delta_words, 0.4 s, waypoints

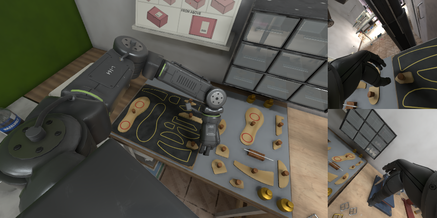R 483 322 -29, 14 94 31, 40 -34 85, 81, tips 13 -10 103, 18 89 104, 3 90 105, -11 90 102, -24 88 86. L 146 540 240, -1 100 0, 4 0 100, 31, tips 13 -17 105, 20 -61 106, 5 -61 105, -8 -34 55, -18 -33 50. Base. Head 40 52. Camera 614, 0 79 61, 100 0 0

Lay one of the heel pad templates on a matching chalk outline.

R right 2 near 1t500500500r500500500 L right 69 down 17 near 62 ccw 17 open 1t500500500i500500500m500501500r500500500l500500500 B500500500
